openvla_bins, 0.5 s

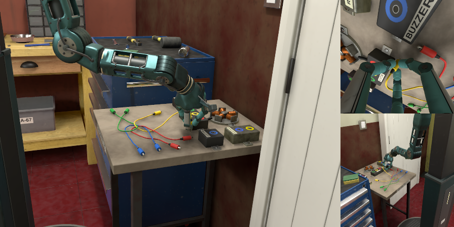R 68 32 1072, 7 73 68, -97 22 -14, 11, tips 0 -12 151, 10 6 151, -15 9 153. Base. Camera 1246, 3 -93 -36

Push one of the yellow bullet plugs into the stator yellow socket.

129 128 131 120 127 130 17 128 127 129 128 128 128 128 128 128 128 128 128
